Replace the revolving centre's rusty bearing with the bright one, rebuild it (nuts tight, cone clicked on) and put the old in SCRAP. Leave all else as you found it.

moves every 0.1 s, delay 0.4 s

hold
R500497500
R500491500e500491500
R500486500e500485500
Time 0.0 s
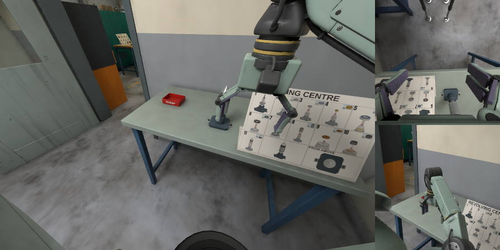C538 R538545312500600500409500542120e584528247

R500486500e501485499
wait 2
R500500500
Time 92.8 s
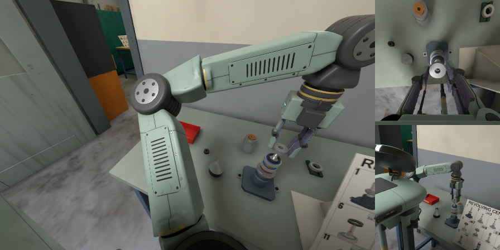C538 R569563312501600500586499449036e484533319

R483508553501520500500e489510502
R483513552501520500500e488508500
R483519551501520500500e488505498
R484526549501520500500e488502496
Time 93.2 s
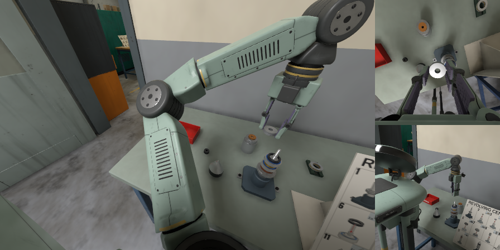C538 R564558326500600499568499427036e485538322

R485531545502520500500e489505498
R487537539502520500500e491516504
R489543533501520500500e491518504
R492549526501520500500e489517502
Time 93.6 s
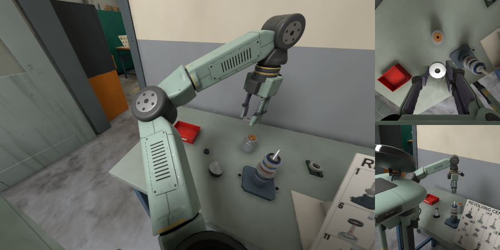C538 R558563345500600499547499412036e480542323

R494552520501520500500e491521504
R496554513501520499500e490527505
R497555509500520499500
R498547504500519500500
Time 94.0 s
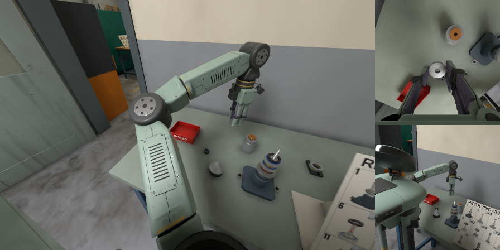C538 R553578361500600499521499402036e477547324

R500539501500518500500
R501527500501512500500
R500518499
R500508499
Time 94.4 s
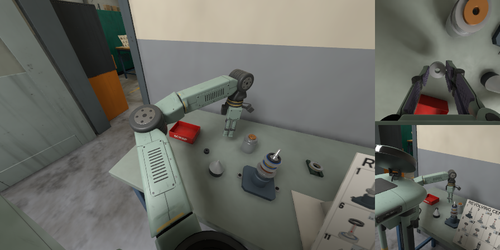C538 R551602368500600500488500401036e473557325

hold
hold
R500501500499500500511
hold
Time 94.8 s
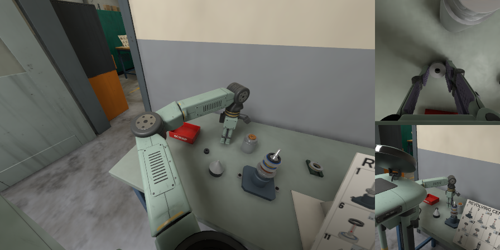C538 R551613368500600500474500403036e471564326

hold
hold
hold
hold
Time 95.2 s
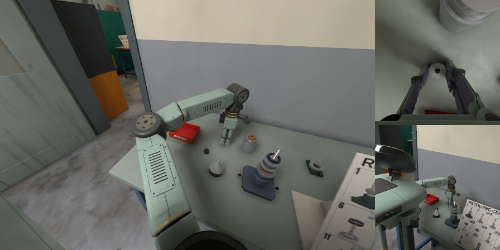C538 R551613368500600500474500403041e471564326

R500485500500507500519
R500468499500514500500
R501453496501518500500e504467494
R502448493500518500500e505462492
R504444488500518500500
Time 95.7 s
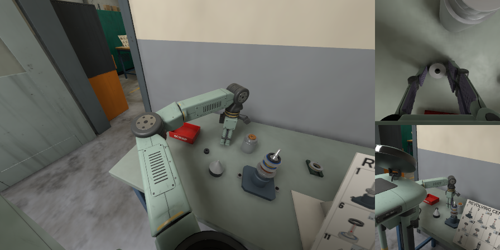C538 R551613368500600499474499403048e472564326

R506446484500518500500
R508450478500517500500
R509454473500517500500
R512457465500518500500
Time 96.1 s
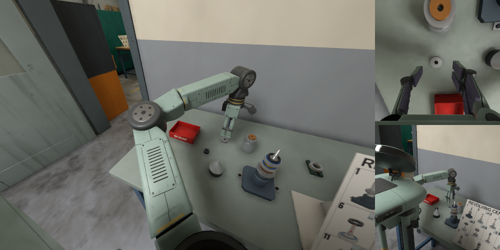C538 R551593366500600500451500413067e473554324

R513464461499518501500
R515471457499517501500
R516476452499518500500
R517482449500518500500
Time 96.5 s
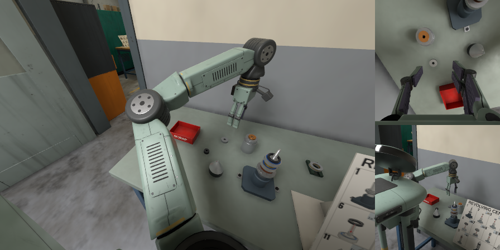C538 R555573356501600501430501428067e476544322

R517488448500517500500
R518494446499517500500
R517499449499517500500
R513508461499518500500
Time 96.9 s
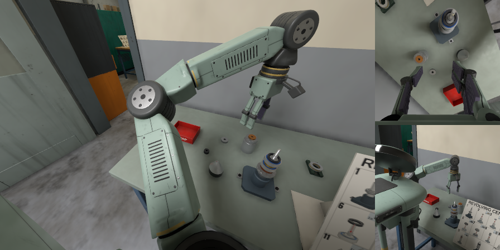C538 R561561337500600500414500448067e480538320

R508518475499518500500
R504533488499517500500
R502544496499517500500
R501548500499517500500e494526510
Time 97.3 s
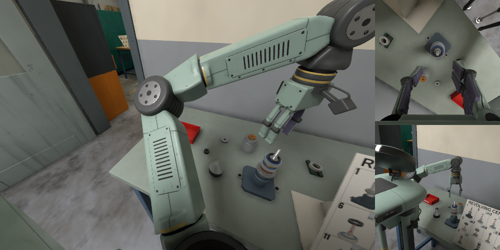C538 R568559316500600501404500471067e485535321

R500544500499516500500e489514503
R499532500500511500500e490505499
R499519500
R500509500
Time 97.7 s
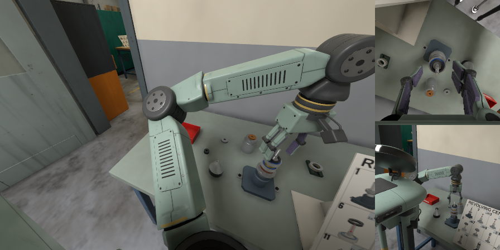C538 R569571311500600501400500493067e487543325

hold
hold
hold
R500500500500500500467
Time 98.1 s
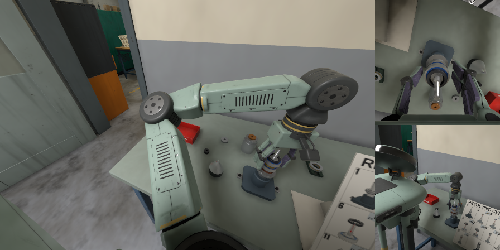C538 R569585311500600500400500509067e483547326

hold
hold
hold
hold
hold
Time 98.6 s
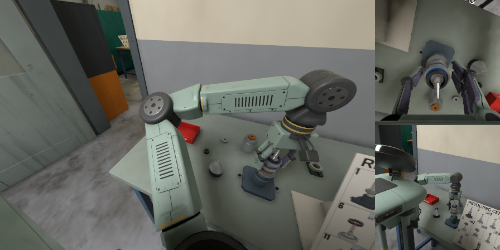C538 R569585311500600500400500509064e483548326

hold
hold
hold
hold
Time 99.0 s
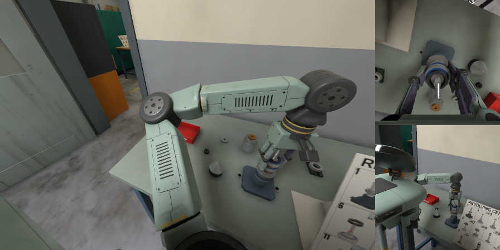C538 R569585311500600500400500509046e483548326

R500493501
R500481501500502500500
R500469500500504500500
R500461500500504500500
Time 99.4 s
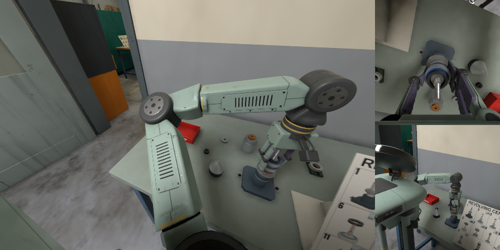C538 R569585311500600500400500509046e483548326

R500459500500504500500
R500459500500504500500
R502464504500504500500
R506470512500504500500
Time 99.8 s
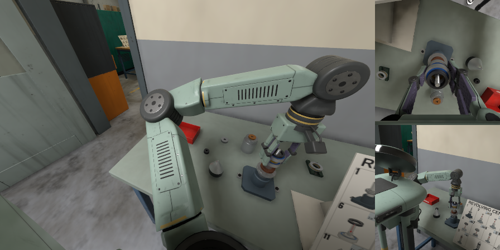C538 R569577311500600500401500513045e484545325

R512482526500504500500
R518492541500504500500
R522501549501504500500e522503506
R523506552501504500500e524504506
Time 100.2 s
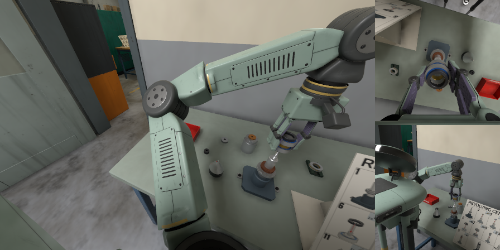C538 R570561312500600499402500518045e488539324

R523510553501504500500
R523515552501504500500
R522521550502504499500
R521526548502504499500
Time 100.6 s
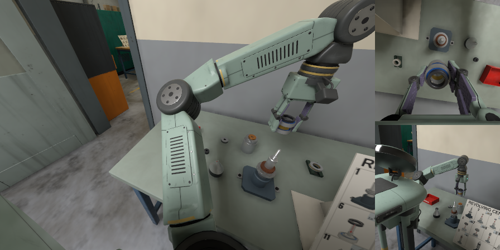C538 R577558329500600499403500524046e496539325

R519533543502503499500e519510504
R518540539501503500500e515509502
R514546533501504500500e511515505
R511550525501504499500e506522508
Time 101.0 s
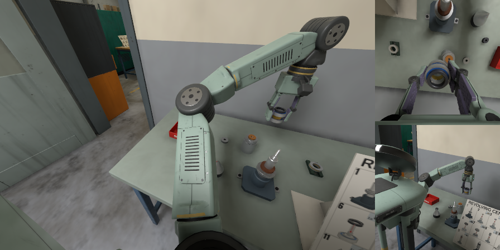C538 R587565350500600499405500530046e508543328

R508555519501504499500
R506557512501504499500
R504553506501504500500
R502547503501504500500
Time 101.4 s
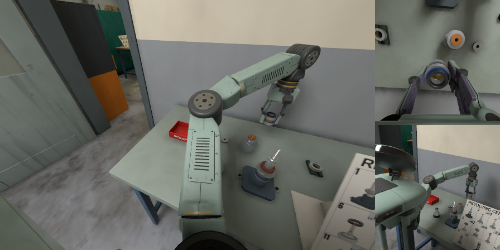C538 R593579364499600499406500534046e515548330

R501534501500504500500
R499523500
R499512499
R500505500
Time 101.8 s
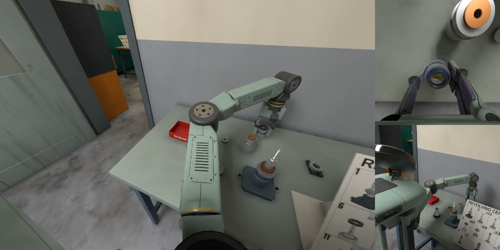C538 R595602370500600500408500539045e515559333

hold
hold
hold
R500501500500500500510
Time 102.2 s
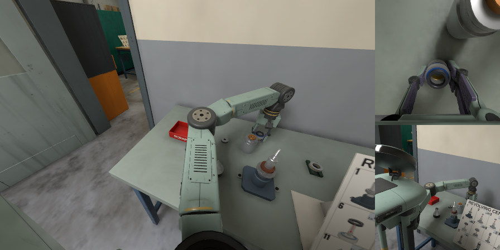C538 R595613370500600500409500542045e514564334

hold
hold
hold
hold
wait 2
